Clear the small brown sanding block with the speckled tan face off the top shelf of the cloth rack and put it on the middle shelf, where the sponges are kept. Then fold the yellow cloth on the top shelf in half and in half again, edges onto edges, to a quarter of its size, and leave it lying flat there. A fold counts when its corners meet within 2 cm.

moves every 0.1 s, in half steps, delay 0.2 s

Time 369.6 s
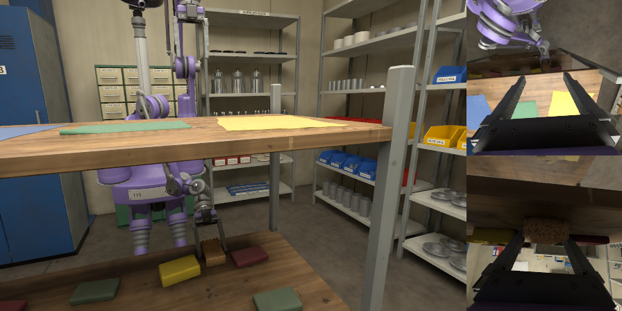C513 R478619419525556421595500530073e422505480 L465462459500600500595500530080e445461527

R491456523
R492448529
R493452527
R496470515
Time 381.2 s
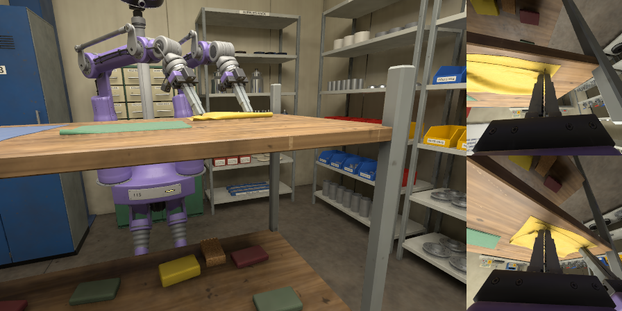C513 R473508430544582463564500577002e358459508 L510508441535582454580501561005e428460554

R495504489500500500514 L511504507500500500509
R495504489 L513504506
R495504489 L513504506
R495504489 L511504505
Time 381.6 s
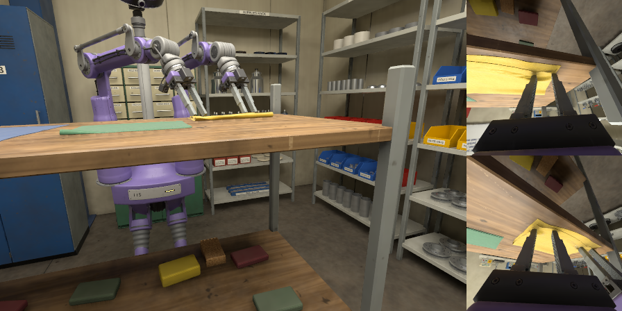C513 R472507429545581463564500577031e357459508 L511508442535582454580500560030e428460554

R495504491 L510504503
L508504503
hold
R498504496
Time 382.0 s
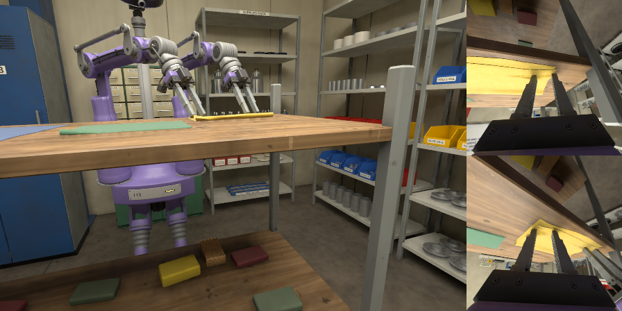C513 R471507427545581463563500577031e357459508 L513508444535582454580500560031e427460554

hold
R499500496 L502498500
R499480494500498502500 L500480500
R501460490500492500500 L494462497
R505460473502470498500 L464462488500496500500
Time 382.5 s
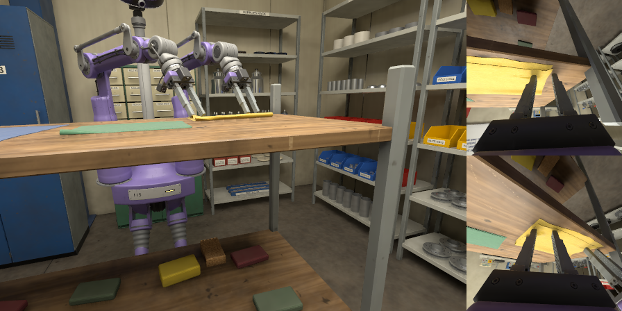C513 R471506427545582463563500578032e357459508 L513506444535582454580500560031e427460554

R509474457499448496500 L431472483500494498500
R509484446497438494500 L412484477498492498500
R509488444497434492500 L408490475498492498500
R509490446499434492500 L408492475498492498500
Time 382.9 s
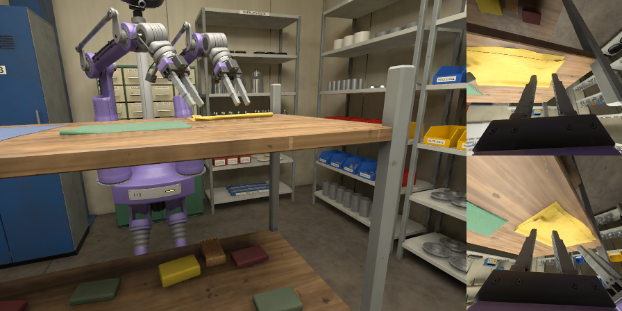C513 R472499419556580480534499594032e364460503 L500499440537581455577500564031e430461559

R508492449497436494500 L408494475498492498500
R506498455497444494500 L406496476498492498500
R504506467499456494500 L408496477496492501500
R502506484499476496500 L423500482496494501500
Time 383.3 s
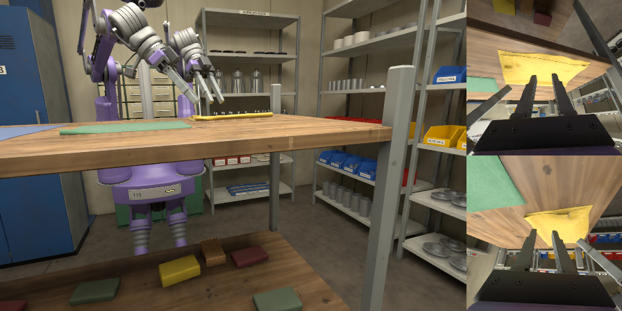C513 R474498407563577508488500599032e376467485 L480498435542580456573499568031e439461564

R499502496 L444506487498496500500
L469504496
L490502499
hold
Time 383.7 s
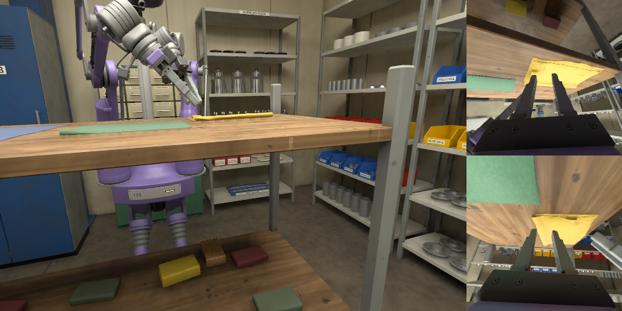C513 R474498405563576515477500597032e378471480 L467498432544579456570500571031e445461562

L502502498500500500500
hold
R502502500 L502502498
R514514500500502500500 L512516484500504500500
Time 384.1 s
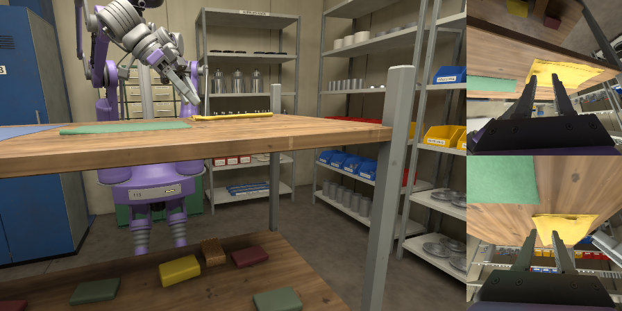C513 R474498405563576514478500597032e378471480 L467498432544579457570500571031e445461562

R526528499500506500500 L525530471500508500500
R526534499500506502500 L526534470
R520534499500506502500 L519532477500504500500
R510528501 L509526489
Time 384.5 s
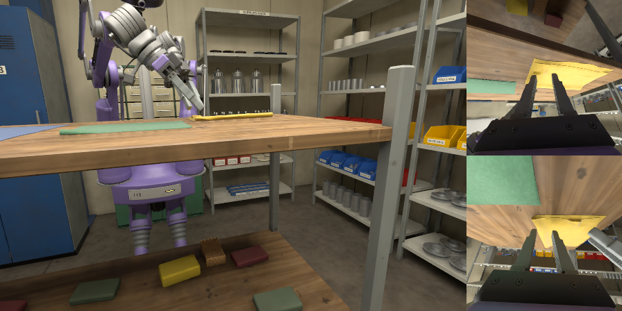C513 R478503405563577513481500598032e379471480 L471504427542579455573500568031e443460559

R502522502500500500490 L502520498500502500500
R500512502 L499510504
R498506502500500500490 L497506506500500500497
R501506504500500500490 L499506506
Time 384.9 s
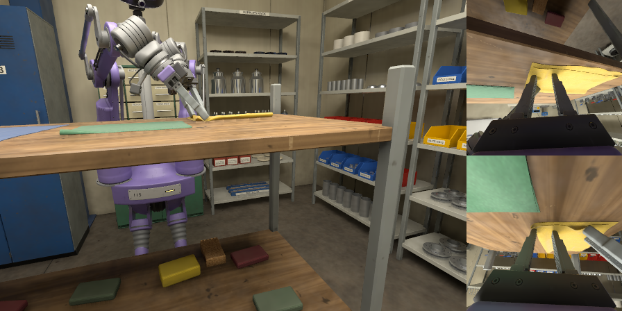C513 R479507405563577512482500598029e379470481 L472507426542579454574500567031e443460558

R501506506498500500490 L499506506502500502490
R501506506498500502493
R501506506500500502494 L502508504502500500490
R501506506 L505508505
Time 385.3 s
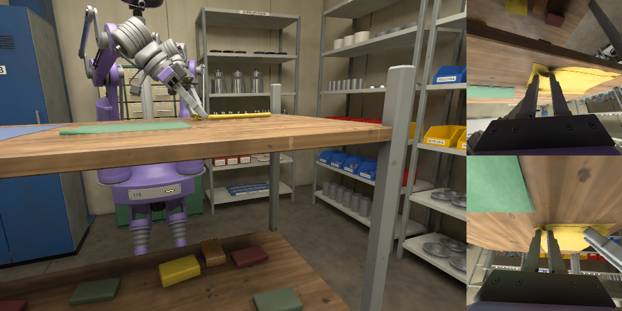C513 R479507407564576511482500598004e378469483 L472507427541578454574501567021e443460559

R501506508 L505508507502500502494
R501506508 L507508507
R503506506 L509508507
R504506503 L509508505
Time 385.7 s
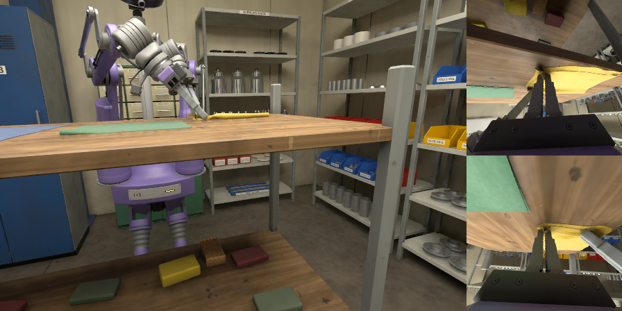C513 R478507409564576511482500598004e377468484 L472508428541578453574501567003e442460561

R504506503 L509508505
R504506503 L508508503502498500500
L508508501
R504506499
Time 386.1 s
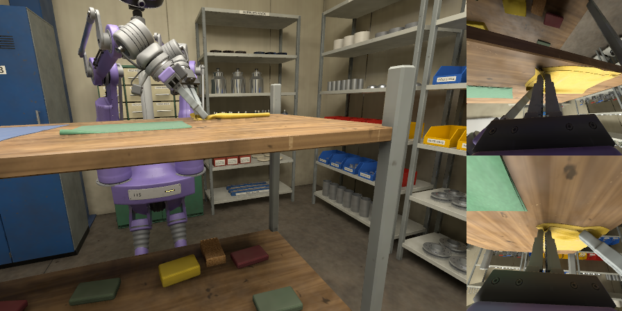C513 R479507410564576511482500598004e377468485 L473507429541578453574501567003e442461561

hold
L504508499
hold
R504502499 L504504499
R504482499 L504484499
R502458500500504500500 L504458501502504502500
R496436502500516500500 L507432509502514500500
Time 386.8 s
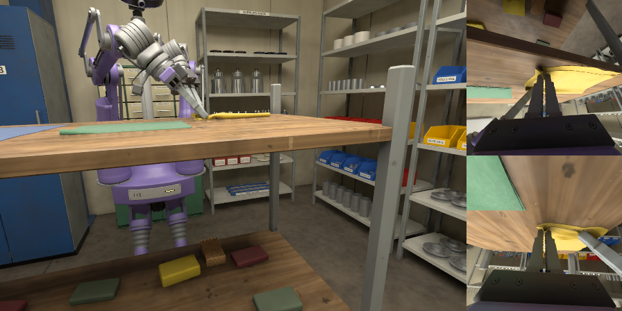C513 R479507410563576511482500598003e377468485 L474507429542578454574500567003e442461561

R491426507500526500500 L512416519500526500500
R489422511498534500500 L517406526500536500500
R488422514498540500500 L520406528500542500500
R486424516500546498500 L519414526500546500500
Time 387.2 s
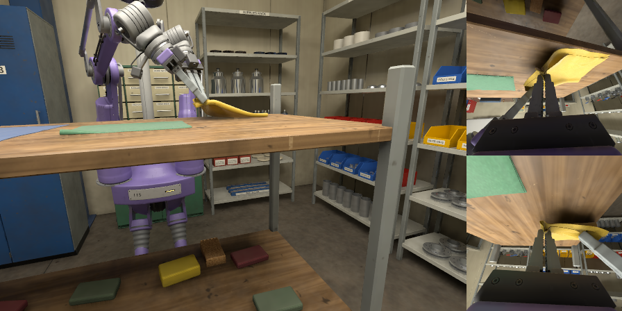C513 R478493411564577503496500600004e375466489 L476491431534579449583500556003e438461563

R482426520500550498500 L519422524500550498500
R479430527500554500500 L519430524500552498500
R478434535498558500500 L519436524500554500500
R477442539498560500500 L517442522500558500500
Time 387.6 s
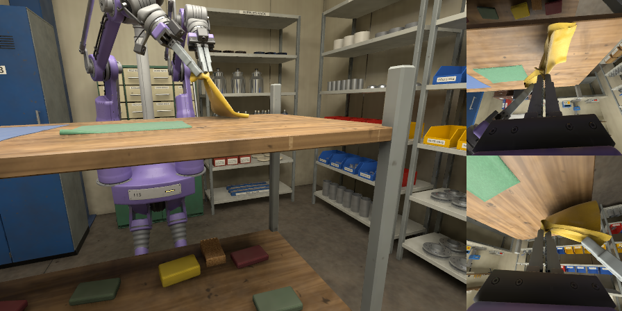C513 R475478415562577484526499597004e371463495 L480475436517579441596500528003e432461559

R475452543500562500500 L515448522500562498500
R474460550500564500500 L511458523500564498500
R471466558498564502500 L505466526500566500500
R462478567498558500500 L495478537500558500500
